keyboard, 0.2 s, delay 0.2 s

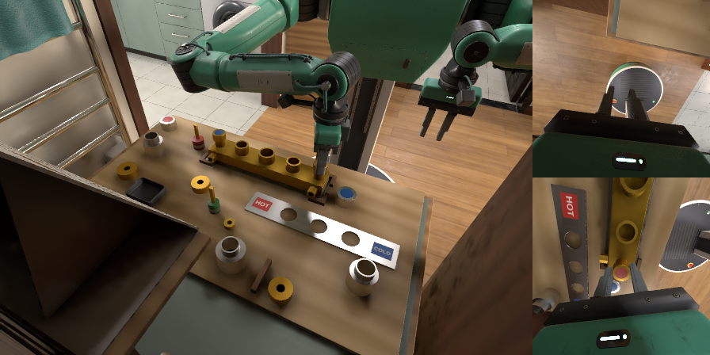R 127 472 529, -1 100 -2, 14 2 99, 32. L 400 442 609, 0 100 0, -90 0 43, 26. Camera 560, 1 70 72, 100 -1 0

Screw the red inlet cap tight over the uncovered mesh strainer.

R> q9 z11
